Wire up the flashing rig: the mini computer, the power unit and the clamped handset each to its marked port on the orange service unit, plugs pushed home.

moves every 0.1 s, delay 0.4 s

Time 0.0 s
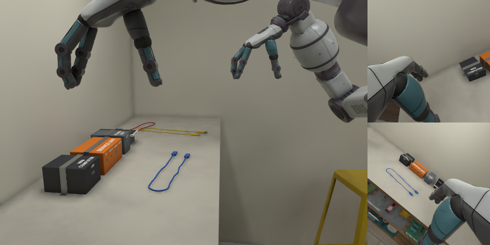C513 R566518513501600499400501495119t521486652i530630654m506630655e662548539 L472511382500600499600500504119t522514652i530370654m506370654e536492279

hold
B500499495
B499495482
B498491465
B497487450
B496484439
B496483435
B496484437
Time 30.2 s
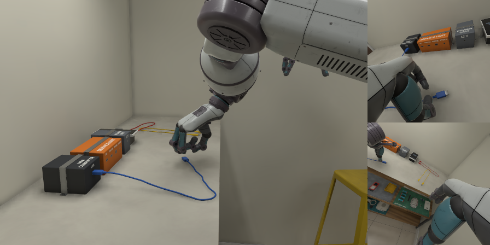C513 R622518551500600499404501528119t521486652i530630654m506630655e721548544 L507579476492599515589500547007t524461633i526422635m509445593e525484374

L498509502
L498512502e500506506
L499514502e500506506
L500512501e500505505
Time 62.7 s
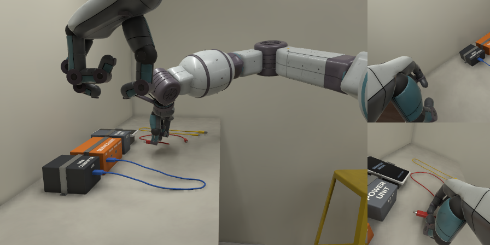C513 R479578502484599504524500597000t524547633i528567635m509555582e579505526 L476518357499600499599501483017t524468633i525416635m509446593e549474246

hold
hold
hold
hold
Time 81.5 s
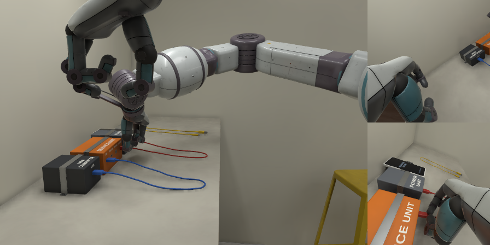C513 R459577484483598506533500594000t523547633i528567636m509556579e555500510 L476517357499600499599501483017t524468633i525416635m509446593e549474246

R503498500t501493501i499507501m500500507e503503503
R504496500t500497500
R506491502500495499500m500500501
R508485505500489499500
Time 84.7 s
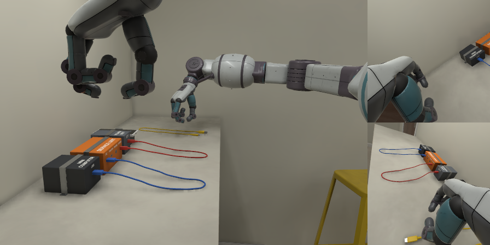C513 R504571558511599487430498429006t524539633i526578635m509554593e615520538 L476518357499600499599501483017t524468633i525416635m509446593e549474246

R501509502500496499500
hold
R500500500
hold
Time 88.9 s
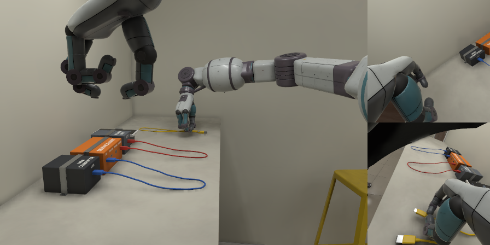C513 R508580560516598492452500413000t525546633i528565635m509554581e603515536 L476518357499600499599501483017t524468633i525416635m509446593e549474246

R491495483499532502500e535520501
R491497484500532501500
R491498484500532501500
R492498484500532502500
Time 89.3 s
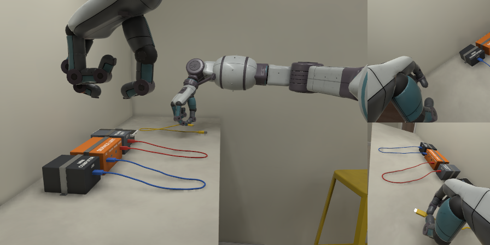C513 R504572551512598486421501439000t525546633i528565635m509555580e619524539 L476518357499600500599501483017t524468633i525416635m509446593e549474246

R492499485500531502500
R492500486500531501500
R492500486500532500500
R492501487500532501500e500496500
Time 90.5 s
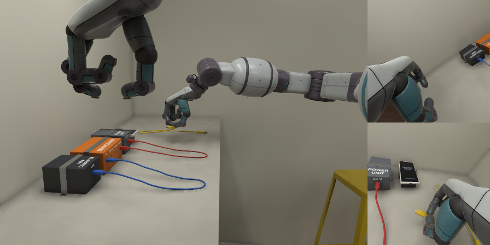C513 R492571533488598486430501571000t525546633i528565635m509555579e632530539 L476517357499600499599501483017t524468633i525416635m509446593e549474246

R492507494500532498500
R492508496501530498500
R492509498501525498500
R493510500501518498500
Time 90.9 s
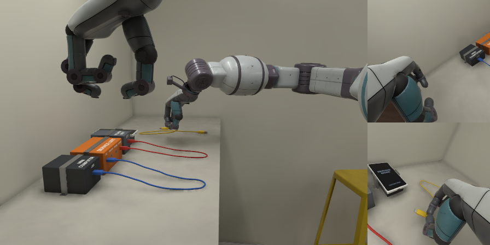C513 R489572529482598494471501596000t525546633i528565635m509555579e618522539 L476518357499600499599501483017t524468633i525416635m509446593e549474246

R493510502500511498500e478495494
R496508502500506499500
R498504501
Rt501507497i501494497
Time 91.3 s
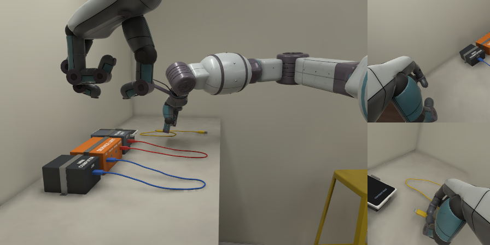C513 R485575528482598502517501599000t525546633i528565635m509555579e598512534 L476518356499600499599501483017t524468633i525416635m509446593e549474246

Rt500505498i500496498
Rt500504498i500497498
R496500501499499499500m500500501
R489500502497497499500
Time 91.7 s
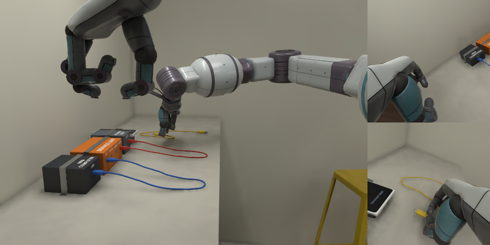C513 R484578528483598504525501597000t525546633i528565635m509555579e595512533 L476518357499600499599501483017t524468633i525416635m509446593e549474246

R482500504495496499500
R477499505495495499500i501496498m500500501
R477499504495495499500t500505498i501495498
R480499503496496499500t500506497m500500499
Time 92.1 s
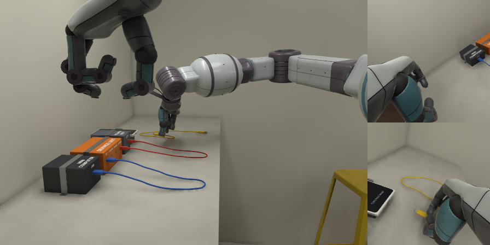C513 R483578528484599503524501597000t524546633i528565635m509555579e594512533 L476518357499600499599501483017t524468633i525416635m509446593e549474246

R484499503498498500500t501507497i501494497
R489499502i501493496
R494500501t501508497
hold
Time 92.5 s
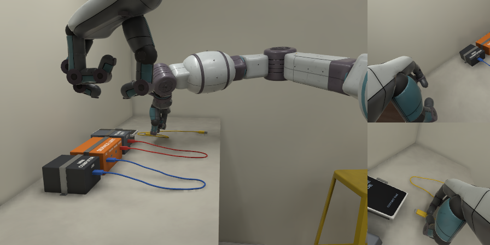C513 R473577530486599493517509598000t524546633i528565636m509555580e587509530 L476518357499600499599501483017t524468633i525416635m509446593e549474246

hold
Rt501508496
hold
R499499500
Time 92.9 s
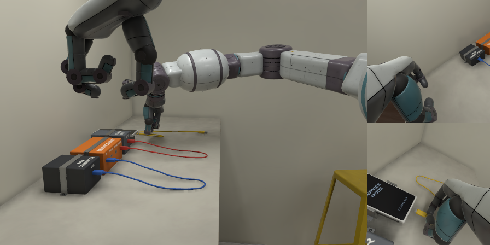C513 R469577531486599492516510598000t524547633i528565636m509555579e584508529 L476518357499600499599501483017t524468633i525416635m509446593e549474246

R497498499499499501500
R496498499
R497499500
R497500501
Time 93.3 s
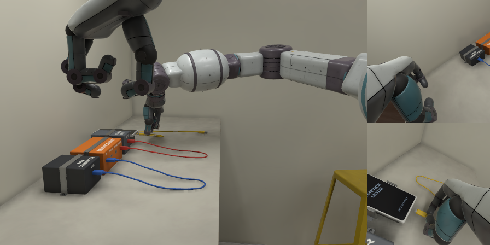C513 R469577531486599492516510598000t524547634i528565636m509555579e585508529 L476518357499600499599501483017t524468633i525416635m509446593e549474246

hold
R498500501
R498500500499500501500
R498500499498500502500i502492495
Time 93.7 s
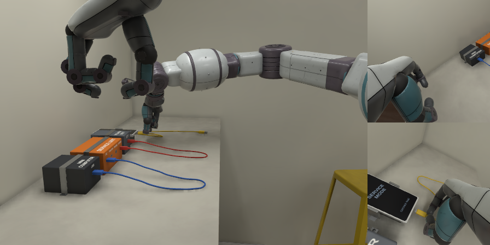C513 R467577531485599491515511598000t524547634i528565636m509555579e584508529 L476518357499600499599501483017t524468633i525416635m509446593e549474246

R498501500498499502500
R497501501497499502500
R494500501497499503500
R492499500498499503500
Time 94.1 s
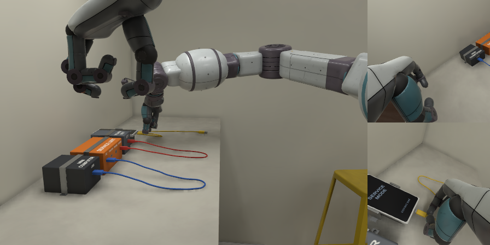C513 R467577531484598490515512598000t524547634i528565636m509555579e584508529 L476517357499600499599501483017t524468633i525416635m509446593e549474246

R491499500
R491499499
R493500499
R495500499
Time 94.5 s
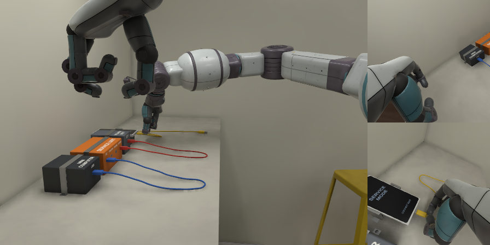C513 R466577531481597487513516598000t523547633i528565636m509555579e586508530 L476517357499600499599501483017t524468633i525416635m509446593e549474246

R498500499
R499500499
hold
hold
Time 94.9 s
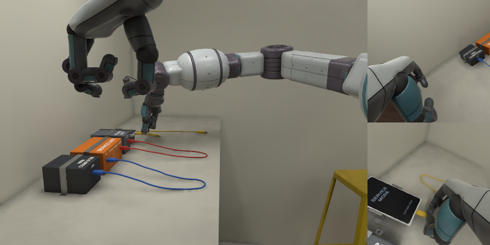C513 R465577531480597486513516598000t523547634i528566636m509555579e585508530 L476517357499600499599501483017t524468633i525416635m509446593e549474246

hold
Rt502507496i501493495m500500501
R499500499t501501498i500501498m500499506
Rt501494499i499509499m500500507
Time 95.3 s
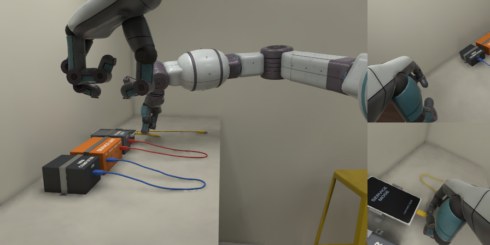C513 R465577531480597486513516598000t524547634i528566636m509555579e586508530 L476517357499600499599501483017t524468633i525416635m509446593e549474246

R500499500t500492500i498511500m500498510
R502498500t500492501i498511501m500500509
R505497500t500496501
R507491501500495500500i500501500
R509485503500489499500
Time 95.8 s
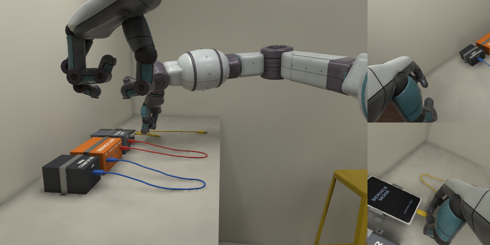C513 R465577531480597486512516598000t525545632i528570635m509555585e586508530 L476518356499600499599501483017t524468633i525416635m509446593e549474245

R512485506501482499500
R514489510502475500500
R516493513502472501500
R517494515502470501500
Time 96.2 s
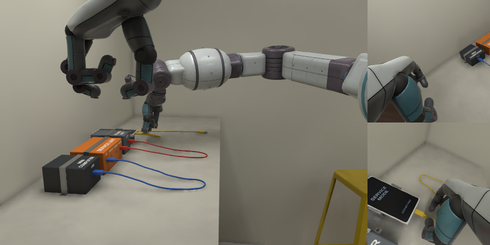C513 R467575531481597486509516598008t524539633i526578636m509554593e588509531 L476518356499600499599501483017t524468633i525416635m509446593e549474246

R517496517502470501500
R517497517501470501500
R518498517501470502500
R519499518501469502500
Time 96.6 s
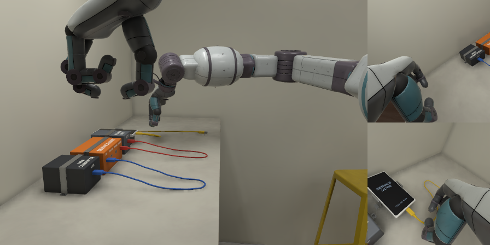C513 R473570535487598483476514596007t524539634i527577636m509555593e602513535 L476518356499600500599501483017t524468633i525416635m509446593e549474246

R520499519501469502500
R519499519500470502500e523511502
R519499519500470503500
R520500520500470502500
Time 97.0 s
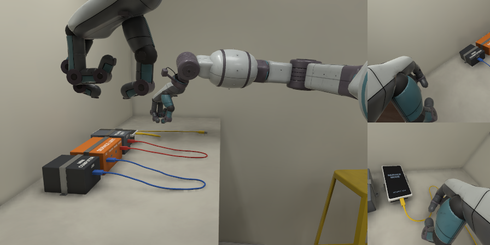C513 R482568543495598481431510572007t524539634i527577636m509555593e620523539 L476518356499600500599501483017t524468633i525416635m509446593e549474246

R519500520500470502500
R519501519499470502500
R519502519499470502500
R518501519499470502500
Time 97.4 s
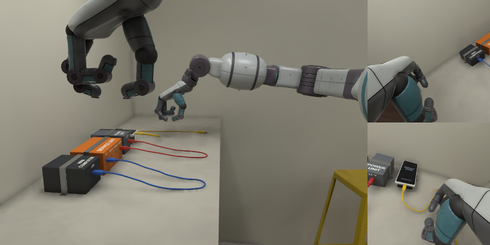C513 R491568551500598482406507533007t524539634i527577636m509555593e628528539 L476518357499600500599501483017t524468633i525416635m509446593e549474246

R518502518499469502500
R518502517499469501500
R517503517498470500500
R516504517498470500500
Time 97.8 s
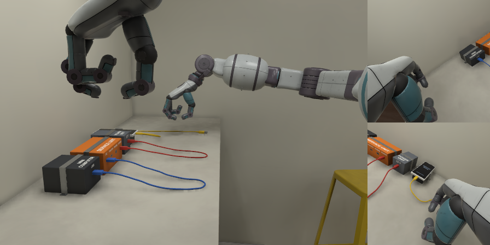C513 R499568559505598483401502488007t524539634i527577636m509555593e627528539 L476518357499600499599501483017t524468633i525416635m509446593e549474246

R516506516498470501500
R514508514498470500500
R512511511499472499500
R508513508499476499500
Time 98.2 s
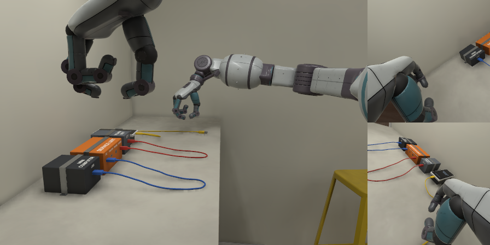C513 R507569565508598484414499449007t524539634i527577636m509555593e620524539 L476517357499600499599501483017t524468633i525416635m509446593e549474246

R505516505499484499500
R502516502500491498500
R502510501500496498500
hold
